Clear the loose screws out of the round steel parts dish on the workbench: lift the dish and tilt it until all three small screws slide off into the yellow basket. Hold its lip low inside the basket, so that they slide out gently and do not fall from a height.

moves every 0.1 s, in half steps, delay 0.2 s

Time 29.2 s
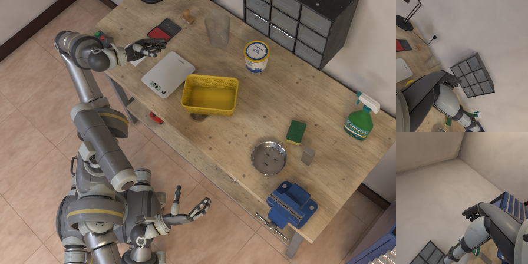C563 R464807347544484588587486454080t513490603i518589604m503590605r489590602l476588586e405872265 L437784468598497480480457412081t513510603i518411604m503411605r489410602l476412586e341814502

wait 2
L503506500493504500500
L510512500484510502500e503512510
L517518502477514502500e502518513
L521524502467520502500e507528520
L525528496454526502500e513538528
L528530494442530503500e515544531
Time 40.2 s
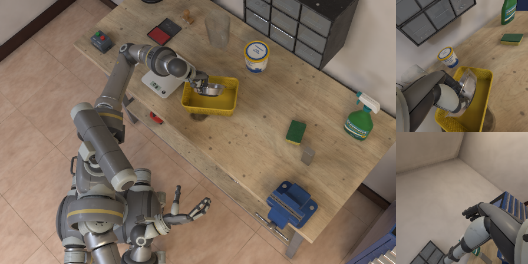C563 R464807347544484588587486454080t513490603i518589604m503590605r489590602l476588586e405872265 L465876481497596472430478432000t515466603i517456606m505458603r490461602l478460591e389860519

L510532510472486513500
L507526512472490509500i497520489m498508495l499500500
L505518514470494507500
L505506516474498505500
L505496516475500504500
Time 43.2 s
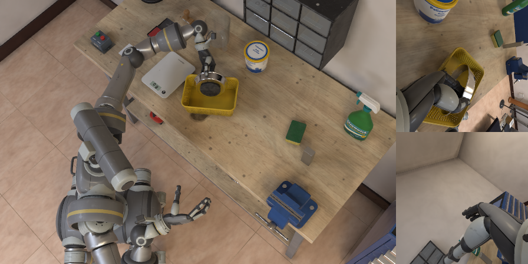C563 R464807347544484588587486454080t513490603i518589604m503590605r489590602l476588586e405872265 L470881500484514402454411495000t514468604i518457605m506459602r490462601l478460591e391866519

L496474488527504490500
L495468486530506487500
L492464486531508485500
L489464486530510483500
L489468486528512481500
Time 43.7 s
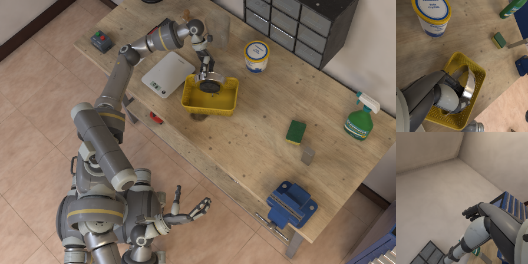C563 R464807347544484588587486454080t513490603i518589604m503590605r489590602l476588586e405872265 L469875498483539410446420475000t514468604i518457605m506459602r490462601l478460591e388863520

L494474482528512481500
L498478474527512480500
L505484464527512480500i497519490m499508495
L513488453527512480500
L518490447526512478500
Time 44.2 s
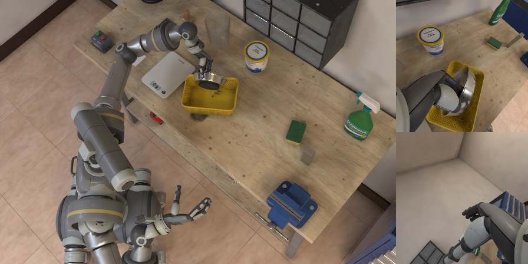C563 R464807347544484588587486454080t513490603i518589604m503590605r489590602l476588586e405872265 L467869492484566426429440462000t514467604i518456605m506459602r490462601l478460591e385860520

L519492446527512480500m501503499
L518492447527510480500t496472485m501501500
L518496447527508480500
L518500447529510479500m501505497e528496491
L519504446529510479500e530496490
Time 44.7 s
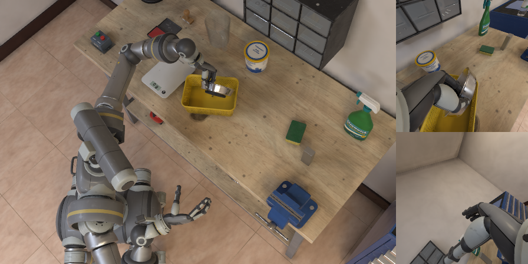C563 R464807347544484588587486454080t513490603i518589604m503590605r489590602l476588586e405872265 L473868478492585448416466458000t514467604i518456606m503459603r490462601l478460591e391860519

L521508444527510480500
L522512446527510480500m500506496
L522514449529512479500
L522514449529512479500
L523516448527512480500
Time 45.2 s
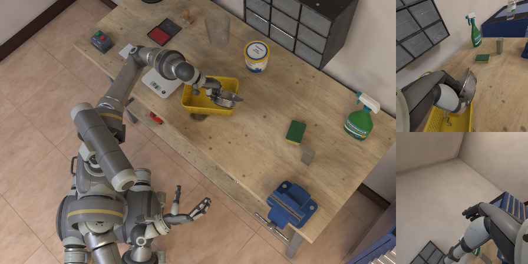C563 R464807347544484588587486453080t513490603i518589604m503590605r489590602l476588586e405872265 L479871464506596474408495461000t514467604i519456606m504459603r490462601l478459591e400861516

L525516446526512478500m501504497l502501500
L526520448526514478500
L528524447526514478500
L531526447526514478500e538514474
L532528446523516478500e535514474
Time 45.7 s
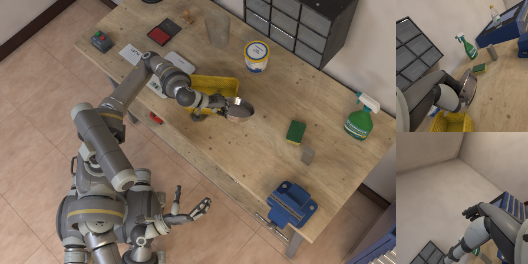C563 R464807347544484588587486453080t513490603i518589604m503590605r489590602l476588586e405872265 L487876451523597498406522475000t514467604i519456606m503459602r490461602l478459592e412864510

L533526448523518478500
L535526447523520478500
L541526445522522479500
L541528445518524481500m501506497l501503498
L544530445514528482500
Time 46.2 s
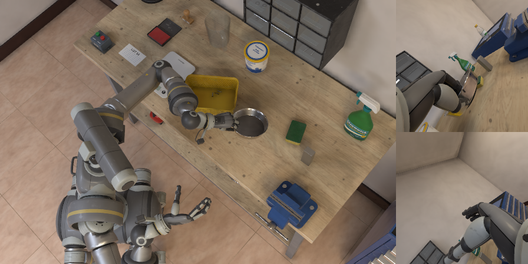C563 R464807347544484588587486453080t513490603i518589604m503590605r489590602l476588586e405872265 L498884436543589514410544499000t514467604i519456605m504459602r489461602l478459592e422869502

L546536448512532483500e518518477
L547550450509532488500m499508495l502501499e514520479
L544564452505530494500e513530478
L532574466502520496500m499509494e506538481
L517574482500512497500m498510493l501500500e499538486
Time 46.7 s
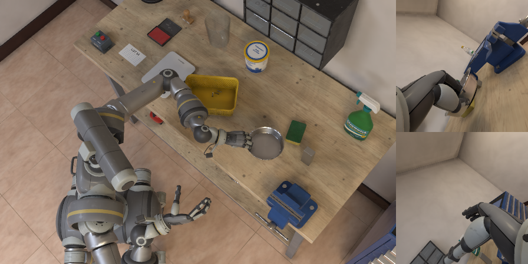C563 R464807347544484588587486453080t513490603i518589604m503590605r489590602l476588586e405872265 L511896421557581510420553529000t514467604i519456605m506459603r489461602l478460591e429876494

L505558494e495530494
L500540500m501505497r502506497e495522496
L500530500
L500522500499500498500
L498510501t496472485m500506496r501505497
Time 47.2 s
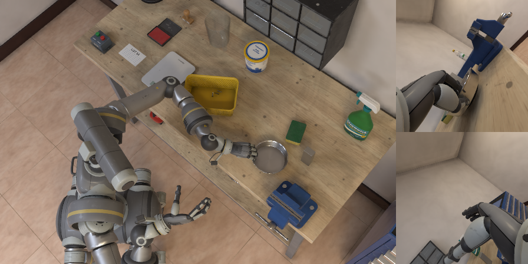C563 R464807347544484588587486454080t513490603i518589604m503590605r489590602l476588586e405872265 L515912417559581506423553536000t514467604i519456605m503459603r490460602l479459591e429884491

hold
hold
Lm502504497r500504498
L500502500t498479490i498514493m501503498r500503498
L500500500500498503500t498492497i499505498m500501499r500501499l500501500
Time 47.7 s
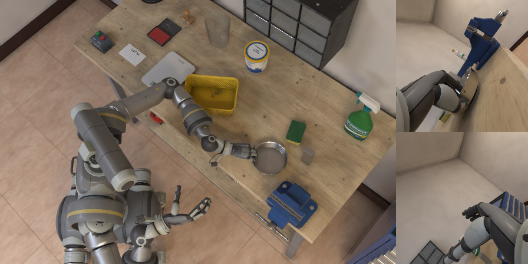C563 R464807347544484588587486454080t513490603i518589604m503590605r489590602l476588586e405872265 L515914417559580506424554536000t513467604i519456605m502459603r491460602l479459591e429886491

L500500500499498506500t500501500i501500500m499500500r501500500l500499500
L503498500498498507500i502500500
L503498500498498507500t500501500i501499500m500499500r500499500
L500500500499498506500i500499500r500499500l500499500
L500496500500498507500t499501499i501496500m499497500r500496500l500497500
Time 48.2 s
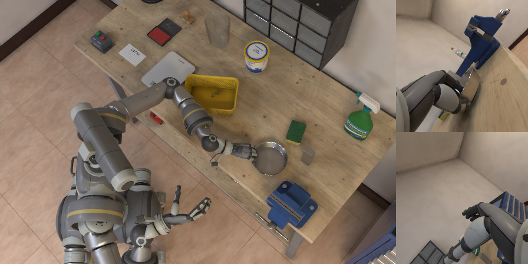C563 R464807347544484588587486454080t513490603i518589604m503590605r489590602l476588586e405872265 L515914417556583506421551534001t514470604i518455606m502458603r491459602l478458591e429885490

L497482500500498507500t499506500i500492500m499492501r500493500l500491501
L493466500499498506500t499510500i500489500m500491501r500489500l499485501
L487442502499498508500t499513500i499488500m500488502r499481501l499487501e506462508
L481424502498498511500t500512500i499488500m500487501r500487500l500488500e507448510
L476412501498498511500t500511500i499488500m501487501r500488500l500489500e506444508
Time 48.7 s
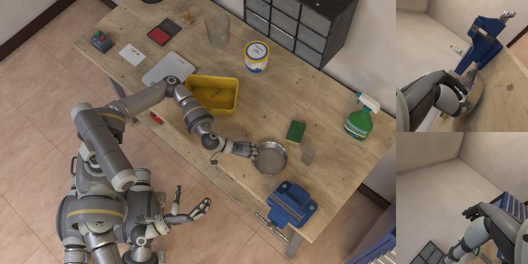C563 R464807347544484588587486454080t513490603i518589604m503590605r489590602l476588586e405872265 L513909417550586507417546532016t513477604i519446605m502449604r490450602l478447592e430882490

L470408503498496511500t500510500i500488500m501487500r500489499l500485500e506446508
L470412503498496511500t500506500i500492500m501490500e505448506
L471420501500498510500m501494500r499493500
L476434501500498507500
L481454502499498506500
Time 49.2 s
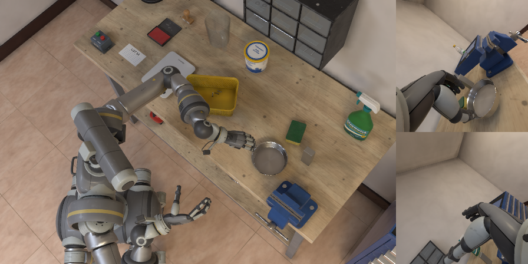C563 R464807347544484588587486454080t513490603i518589604m503590605r489590602l476588586e405872265 L506887418542591506412538529047t512491604i518431606m503432605r490432602l477429592e432868493

L493478500
hold
hold
hold
hold
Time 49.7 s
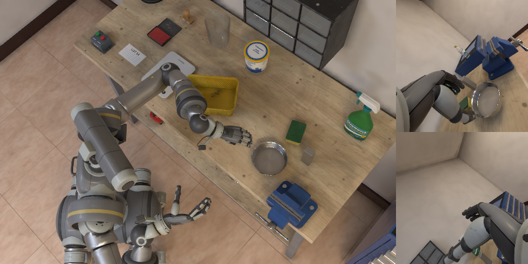C563 R464807347544484588587486454080t513490603i518589604m503590605r489590602l476588586e405872265 L502877418538592506411534528050t512492604i518430606m503430605r489429602l477427592e432862493

L500500500
hold
hold
hold
hold
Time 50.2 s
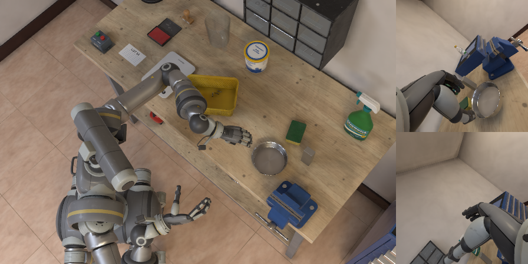C563 R464807347544484588587486454080t513490603i518589604m503590605r489590602l476588586e405872265 L502877418538592506411535528050t512492604i518430606m503430605r489429602l477427592e432862493

hold
hold
hold
hold
hold
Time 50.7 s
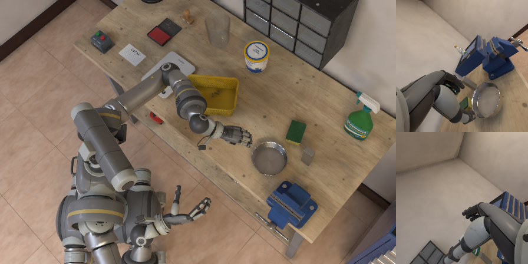C563 R464807347544484588587486454080t513490603i518589604m503590605r489590602l476588586e405872265 L502877418538592506411535528050t512492604i518430606m503430605r489429602l477427592e432862493

done
